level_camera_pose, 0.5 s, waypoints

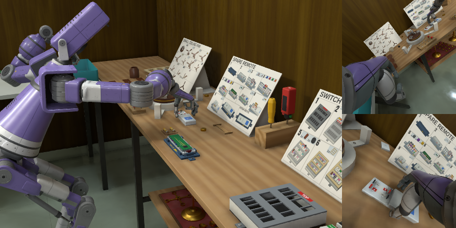R 50 666 1872, 2 100 0, 96 -2 30, 67, tips 15 6 125, 23 88 125, 6 88 125, -10 41 65. L -568 493 2209, 0 100 0, -96 0 -28, 8, tips 18 -30 106, 18 -64 108, 6 -43 74, -10 -41 66. Base. Camera 696, -1 34 94, 100 3 0
R513667718502600500596498530067t500500500i500500500m500500500r500500500 L358623802500600500404500472008t500500500i500500500m500500500r500500500 B500500500

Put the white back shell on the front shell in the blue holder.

R513669718502600500596498530068t500499500i500499500m500499500
